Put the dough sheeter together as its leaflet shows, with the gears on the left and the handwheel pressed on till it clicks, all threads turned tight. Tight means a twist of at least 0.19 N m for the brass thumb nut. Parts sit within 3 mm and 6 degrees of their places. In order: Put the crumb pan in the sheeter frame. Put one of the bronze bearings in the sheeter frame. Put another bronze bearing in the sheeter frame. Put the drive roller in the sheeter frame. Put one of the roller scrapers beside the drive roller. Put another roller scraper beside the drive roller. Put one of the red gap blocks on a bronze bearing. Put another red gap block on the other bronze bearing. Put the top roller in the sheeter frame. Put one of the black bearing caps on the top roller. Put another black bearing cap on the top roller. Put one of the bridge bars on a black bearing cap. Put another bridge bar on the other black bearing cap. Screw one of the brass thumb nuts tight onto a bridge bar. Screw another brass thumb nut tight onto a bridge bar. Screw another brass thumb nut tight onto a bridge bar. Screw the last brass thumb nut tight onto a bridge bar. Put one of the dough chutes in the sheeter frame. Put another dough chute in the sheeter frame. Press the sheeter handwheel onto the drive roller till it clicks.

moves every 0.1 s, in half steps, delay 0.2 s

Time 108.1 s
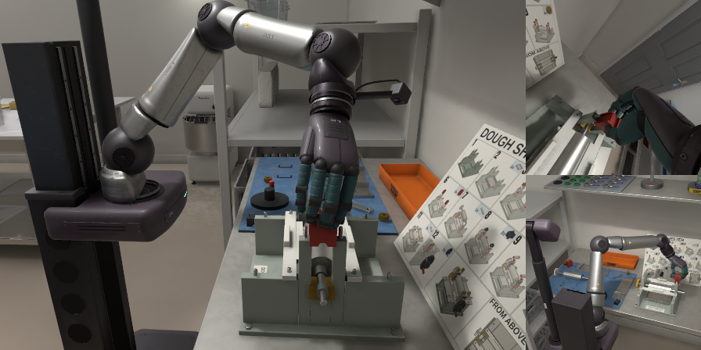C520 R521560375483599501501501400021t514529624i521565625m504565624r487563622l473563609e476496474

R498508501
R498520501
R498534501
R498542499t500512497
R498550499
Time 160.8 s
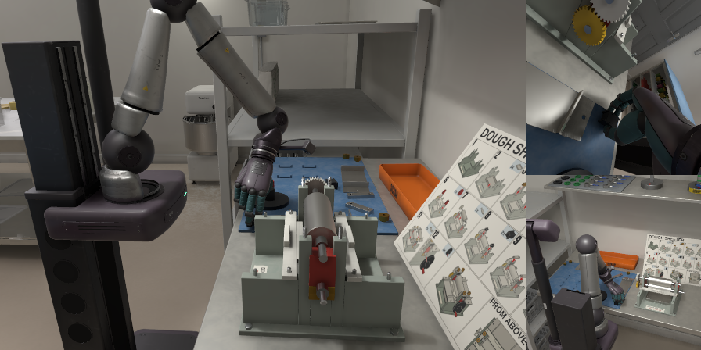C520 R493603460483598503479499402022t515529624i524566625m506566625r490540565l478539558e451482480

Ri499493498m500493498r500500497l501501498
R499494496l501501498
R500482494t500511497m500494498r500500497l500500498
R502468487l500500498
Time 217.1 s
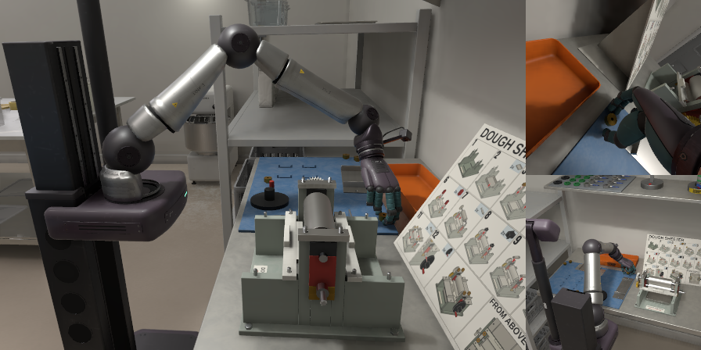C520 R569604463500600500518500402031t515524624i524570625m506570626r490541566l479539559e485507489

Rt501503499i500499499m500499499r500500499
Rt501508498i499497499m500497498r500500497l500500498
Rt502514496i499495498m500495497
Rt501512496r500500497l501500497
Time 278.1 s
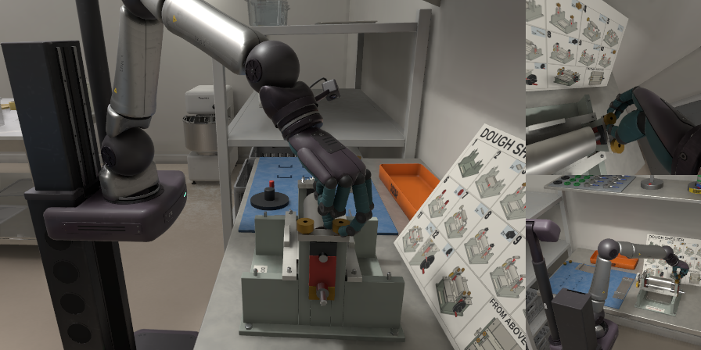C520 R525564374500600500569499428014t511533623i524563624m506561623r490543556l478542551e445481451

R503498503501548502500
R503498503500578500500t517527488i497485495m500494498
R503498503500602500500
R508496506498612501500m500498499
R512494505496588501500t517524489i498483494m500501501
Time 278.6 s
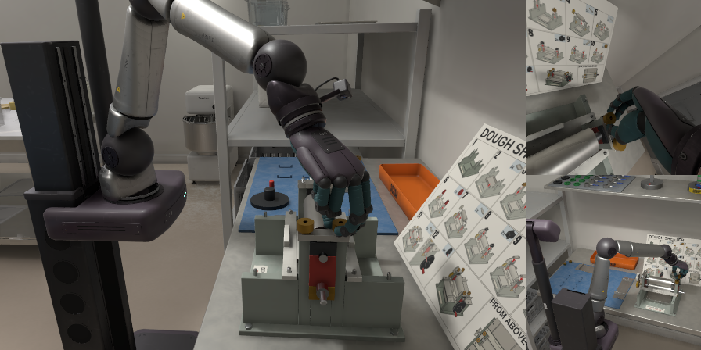C520 R524564374500600501546501411010t512535623i523564625m505556622r490543556l478542551e452482458

R509494501496552501500
hold
Rm501498498
hold
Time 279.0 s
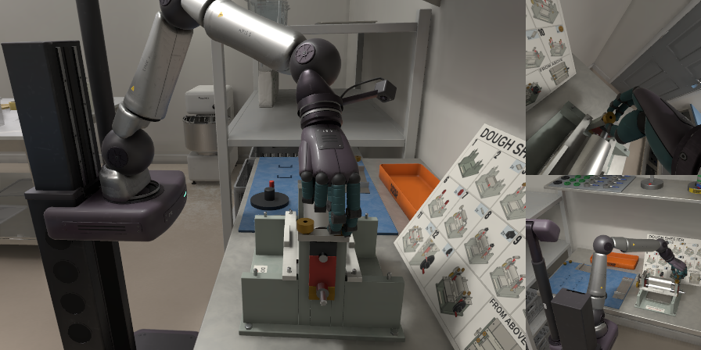C520 R524564375500600500504500400012t513534623i524565625m505557623r490543556l478542551e461486463

R508496498498502501500
hold
Ri496482493m500498500
hold
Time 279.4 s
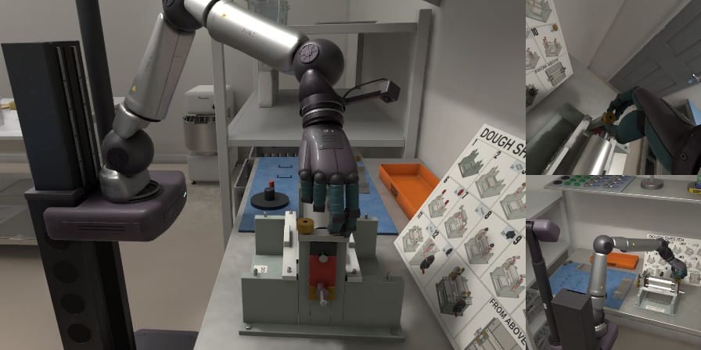C520 R524564375500600500501500400012t514534623i524565625m506558622r490543556l478542551e462486463

R508496498500518500500
R508496500500552500500
R510496499500586500500
R512496498498608501500
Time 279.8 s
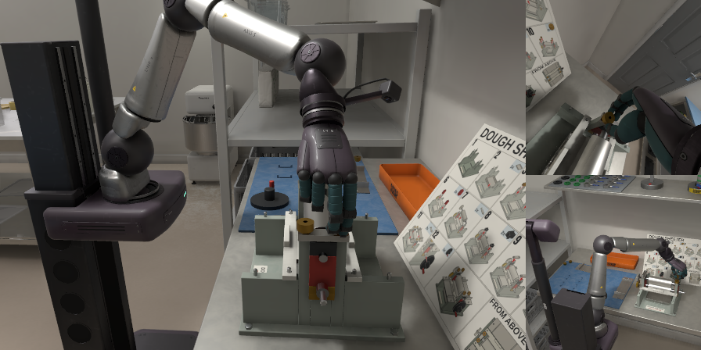C520 R524564375500600500496500400012t514533623i521564624m506557623r490543556l478542551e463486463

R512496498498600501500t505525490i500489497m500496497
R512496498498566501500
R508496498t510526490i499486496m500493497
hold
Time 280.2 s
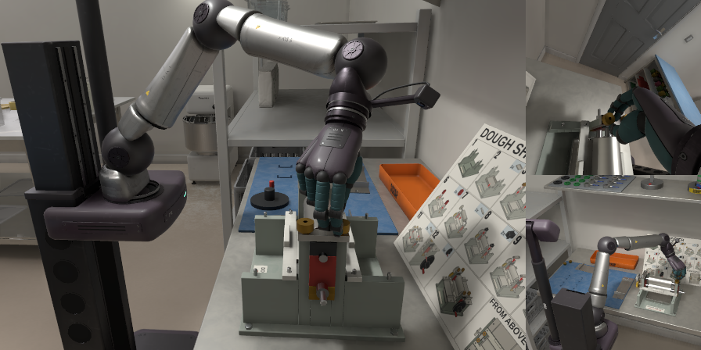C520 R525564375500600500442500419006t505538621i523563624m506557622r490543556l478542551e478498463

hold
Ri498485495m499491496
hold
R508498498500500500500
hold
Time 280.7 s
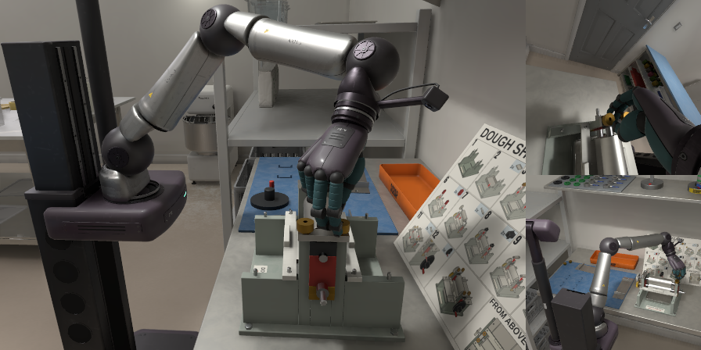C520 R524564375500600500438499422001t503543620i524562625m505555622r490543556l478542551e480499462

Rt514521492i497485495m500492497
R499500498500500500500
hold
hold
Rt514522491i497484495m500491496
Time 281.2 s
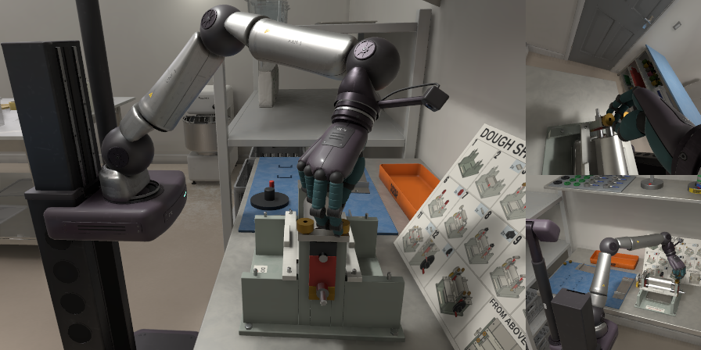C520 R524564375500600499437499422000t503543620i524561625m505554623r490543556l478542551e480499462

R498500499500500500500
hold
hold
R500500500
Rt514521491m500492496
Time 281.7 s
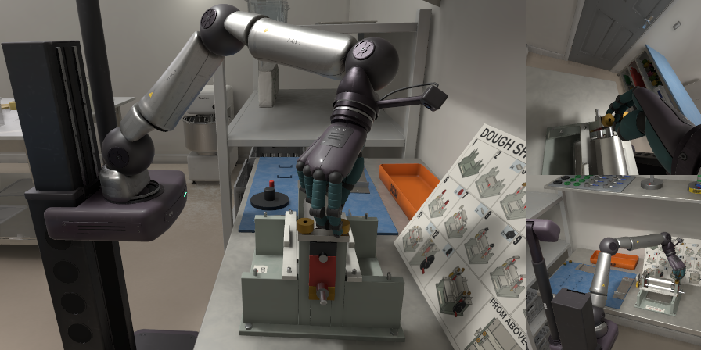C520 R524563375500600499437499422000t503543621i524560626m505553623r490543556l478542551e479498463

R498498499500500500500t514522490i497484494
Rt514521489m500493496
Rt514522490
Rt514521490
hold
R504498501t513515493i498488495m500497498r500500501l500500501
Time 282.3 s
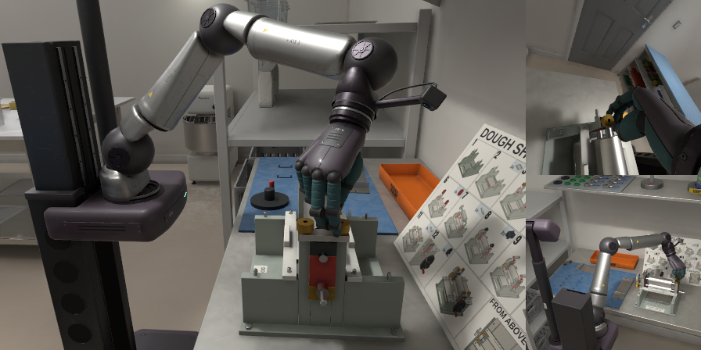C520 R524563375500600499437499422000t504543620i523559625m506553623r490543556l478542551e479498463

R511498501502498501500t512498499i500499498m500507501r500497503l501499504
R513498500t510482503i500508500m500517503r500497506l501498507
Rt509479503i500510500m500518503r500499505l500499504
Rt512480504i500510501m500511502r500500504
Rt507490502i500505500l500500502
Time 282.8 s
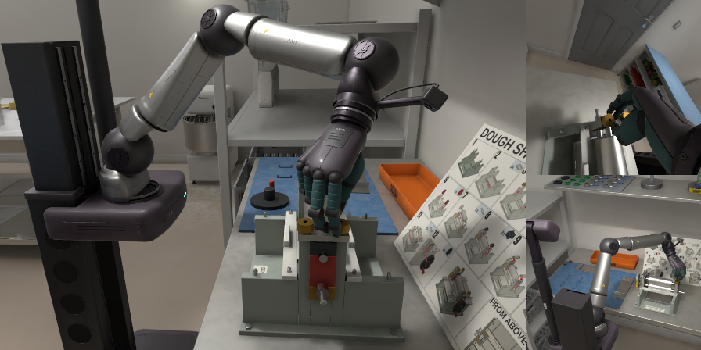C520 R525563375500600500437500422017t506533621i524564625m506565625r490540561l479540556e479499462

Rt502499501i500501500r500500502
Ri500499500r500500502
R498498501t499504500m500499499r500500502
Rr500500502l500499501
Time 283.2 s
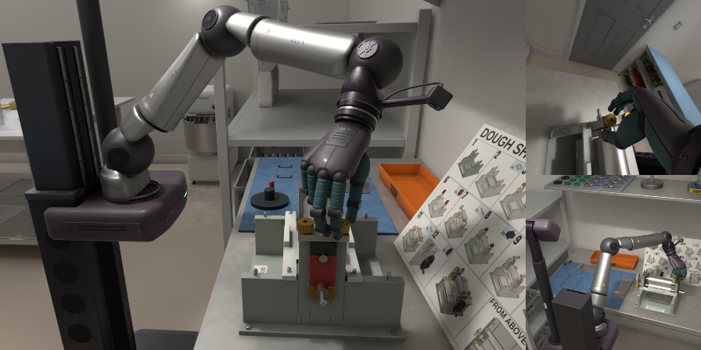C520 R526563375500600500438500422036t516520624i524571625m506571626r490540564l478540558e480499462

hold
R498500501500498500500t500501500m500499500
R498500501500470500500l501500500
R498500501500428500500
R498498501500392500500
R496498501500374500500
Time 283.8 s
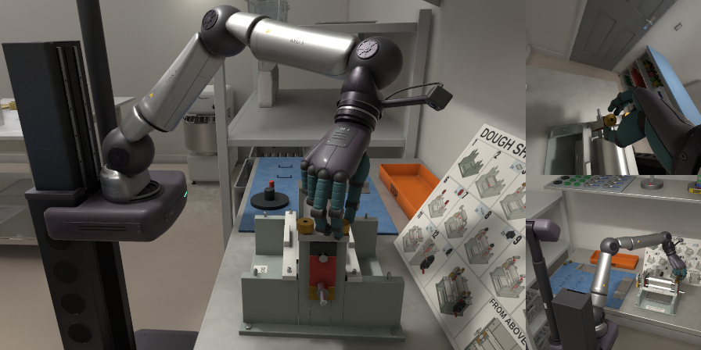C520 R526564375499600500440499420032t515523624i524570625m506570625r490540566l478539560e479498462

R499498502499372498500
R499498502499376498500
R498496501498396499500
R498496499498434499500
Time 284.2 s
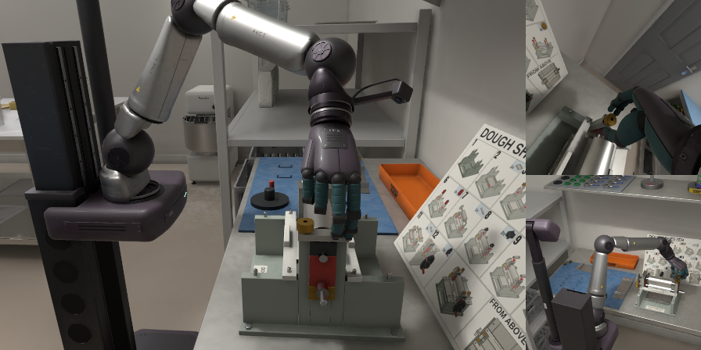C520 R525564375499600501501501400032t515523624i524570625m506570625r490540566l479539559e463487463

hold
R500498500499490498500
hold
hold
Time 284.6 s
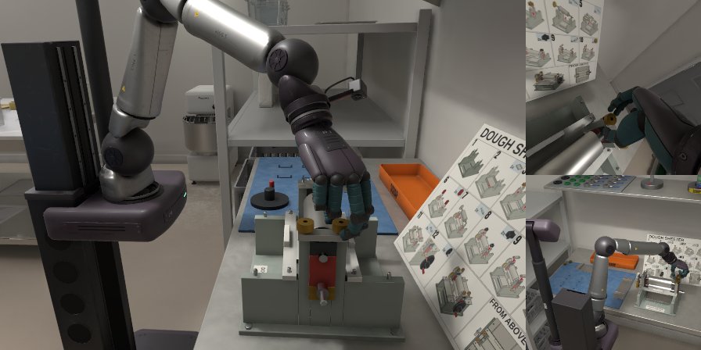C520 R526564375499600500546500411031t515523624i524570625m506570625r490540566l479539560e452482457

Rt500504500i500495500m500495500
R498498501502500499500t500511500i500488500m500488500
Ri500488500
R498498501502506499500t500509500i500494500m500495500
